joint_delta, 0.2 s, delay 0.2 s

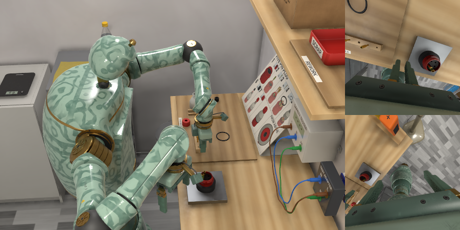R joints 135 77 -97 128 -117 138 -148, 334 -334 312, 0 0 -100, -50 -87 0, 110. L joints 107 24 -105 110 120 -91 122, 420 66 123, -1 0 -100, 17 -99 0, 14. Torso joints 304. Base. Camera 386 -1090 1216, -6 78 -63, 100 6 -2

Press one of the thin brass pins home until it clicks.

R501499501500501501500500 L503361497383525521647500 B500500500
